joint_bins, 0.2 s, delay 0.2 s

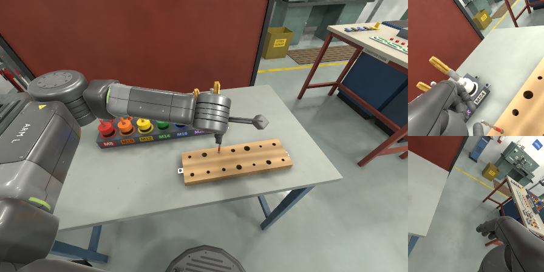R joints -40 87 91 103 92 -101 10, 327 -508 354, 0 0 -100, 100 0 0, 96, tips 15 -12 123, 21 106 124, 4 106 125, -13 107 122, -28 104 102. L joints 92 26 -92 117 48 -90 92, 458 31 124, 7 0 -100, -100 0 -7, 9, tips 18 -29 106, 18 -64 107, 6 -43 74, -10 -40 66, -22 -39 59. Torso joints 292. Base. Head 11 46. Camera 90 12 531, 65 13 -75, 18 -98 -1

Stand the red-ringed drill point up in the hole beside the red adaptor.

128 128 128 128 128 128 128 255 128 128 128 128 128 128 128 128 128 128 128 128 128 128 128 125 128 126 128 124 130 129 25 128 128 128 128 128 128 128 128 128 128 128 128 128 128 128 128 128 128 128 128 128
